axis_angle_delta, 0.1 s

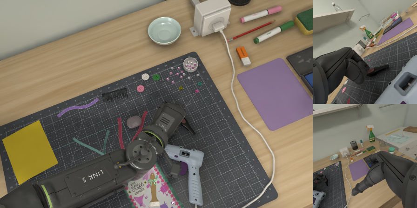R 508 -29 1000, -8 77 -64, 100 3 -9, 81, tips 13 -10 103, 18 89 104, 3 90 105, -11 90 102, -24 88 86. L 487 351 791, 48 -8 -88, -86 14 -48, 0, tips 18 -37 67, 15 -40 104, 5 -37 63, -9 -34 56, -19 -33 50. Camera 226 272 1486, 36 20 -91, 38 -92 -5

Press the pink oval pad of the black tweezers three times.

right position: 0.0 0.0 0.0
left position: 0.0 0.0 -1.2; thumb: 0.0 0.0 0.1; index: 0.0 0.0 0.0; middle: 0.0 0.1 0.0; ring: 0.0 0.0 0.0; little: 0.0 0.0 0.0
